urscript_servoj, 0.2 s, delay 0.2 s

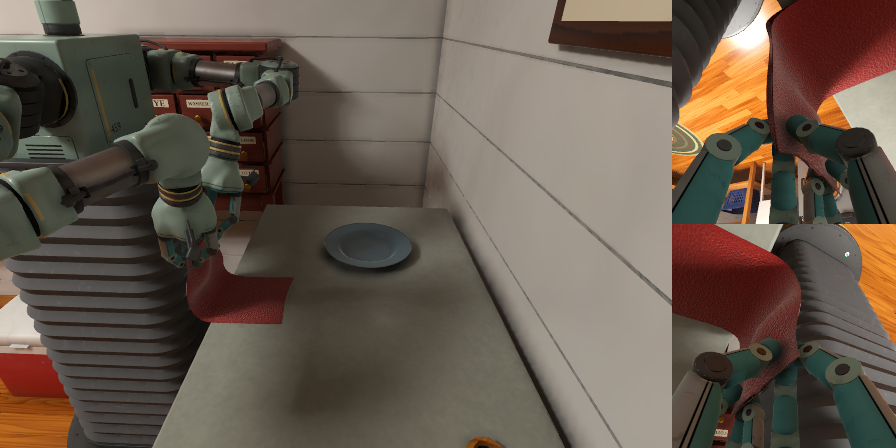R joints 64 69 -66 131 -112 105 30, 309 -257 131, -19 29 -94, -98 1 20, 0, tips 0 -11 148, 5 4 148, -5 5 148. L joints 87 -1 -94 104 -109 80 78, 312 -169 131, -22 -29 -93, 98 -7 -20, 0, tips 0 11 148, 4 -5 148, -5 -3 148. Torso joints 415. Camera 584 -812 500, -3 88 -47, 100 4 1
servoj([1.1187, 1.2039, -1.1543, 2.2939, -1.9611, 1.8244, 0.5221]) # right
rq_move(255) # right
set_thumb([0.000, -0.011, 0.148]) # right
set_index([0.005, 0.004, 0.148]) # right
set_middle([-0.005, 0.005, 0.148]) # right
servoj([1.5162, -0.0213, -1.6336, 1.8138, -1.8969, 1.3916, 1.3694]) # left
rq_move(255) # left
set_thumb([0.000, 0.011, 0.148]) # left
set_index([0.004, -0.005, 0.148]) # left
set_middle([-0.005, -0.003, 0.148]) # left
set_torso([0.415])

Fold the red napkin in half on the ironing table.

servoj([1.1186, 1.0923, -1.1995, 2.0915, -2.0433, 1.7990, 0.4087]) # right
rq_move(176) # right
set_thumb([0.000, 0.021, 0.127]) # right
set_index([-0.029, -0.017, 0.114]) # right
set_middle([0.030, -0.017, 0.114]) # right
servoj([1.4845, 0.0038, -1.6756, 1.6538, -1.8972, 1.3544, 1.2155]) # left
rq_move(179) # left
set_thumb([0.000, -0.020, 0.126]) # left
set_index([-0.029, 0.017, 0.114]) # left
set_middle([0.030, 0.017, 0.114]) # left
